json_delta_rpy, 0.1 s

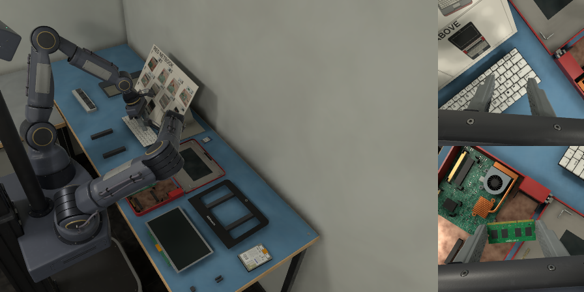R 426 -23 90, -21 28 -93, 79 61 0, 66. L 475 169 99, 25 -23 -94, -68 -74 0, 44. Base. Camera -8 -1016 1160, 44 58 -68, 83 -56 5

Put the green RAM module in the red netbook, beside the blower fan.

{"right": {"position": {"x": -12.1, "y": 2.8, "z": -0.7}, "rotation": {"roll": 0.0, "pitch": 0.0, "yaw": 3.9}, "grip": 0.55}}
